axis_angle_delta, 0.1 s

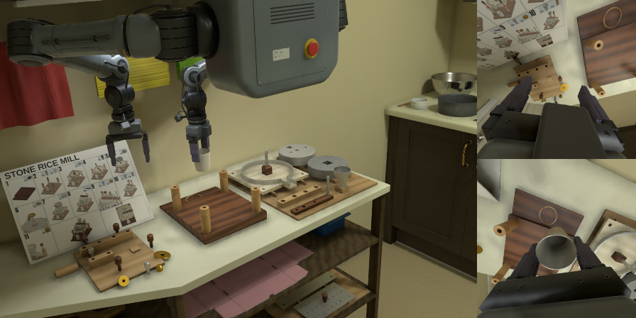R 445 -21 189, 0 -1 -100, 51 -86 0, 67. L 385 265 271, 0 0 -100, -48 -88 0, 94. Base. Camera -892 721 776, 77 -52 -37, -58 -81 -6

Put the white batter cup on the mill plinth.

right position: 1.5 2.5 -4.3; rotation: 0.07 -0.10 0.99 3.6; gripper: 6.2
left position: 0.0 0.0 0.0; rotation: -0.99 -0.17 -0.02 0.1
base: 0.0 0.0 0.0
